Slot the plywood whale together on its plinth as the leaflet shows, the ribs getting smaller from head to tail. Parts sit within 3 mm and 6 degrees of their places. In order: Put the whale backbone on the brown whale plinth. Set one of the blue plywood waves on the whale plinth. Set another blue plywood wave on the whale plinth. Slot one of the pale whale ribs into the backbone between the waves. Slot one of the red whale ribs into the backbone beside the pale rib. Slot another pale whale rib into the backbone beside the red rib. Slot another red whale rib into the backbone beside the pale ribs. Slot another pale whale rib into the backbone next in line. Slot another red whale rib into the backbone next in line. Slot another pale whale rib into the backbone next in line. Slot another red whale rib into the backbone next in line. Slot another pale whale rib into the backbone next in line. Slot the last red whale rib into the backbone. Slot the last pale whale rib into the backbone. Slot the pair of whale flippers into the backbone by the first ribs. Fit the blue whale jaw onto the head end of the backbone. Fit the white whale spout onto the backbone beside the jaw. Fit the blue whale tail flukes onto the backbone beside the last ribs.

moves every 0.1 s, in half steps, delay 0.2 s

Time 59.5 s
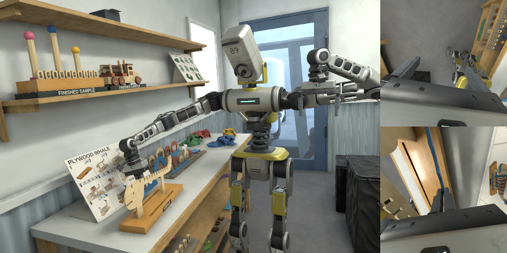C510 R436619524524597492409525532005e462552588 L619543491500600500416500554110e682521502

hold
hold
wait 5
R509510490501500498500
R516518484503500497500
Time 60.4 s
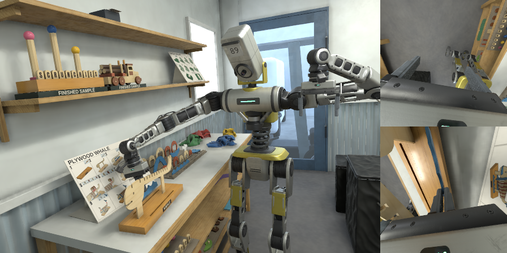C510 R436620523524597492409525532005e462553587 L619543491500600500416500554110e682521502

R515520486
R508516494
R504512501
R500508500
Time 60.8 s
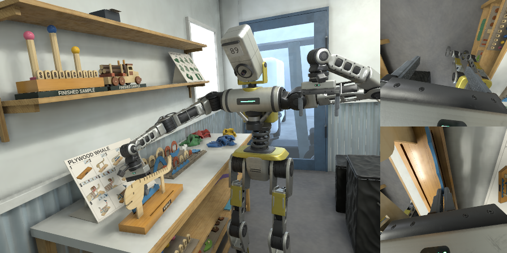C510 R439624521525597493409526533005e464555583 L619543491500600500416500554110e682521502

R499506497503500499500
R498506493
R499506496500498500500
R501506498495498503500
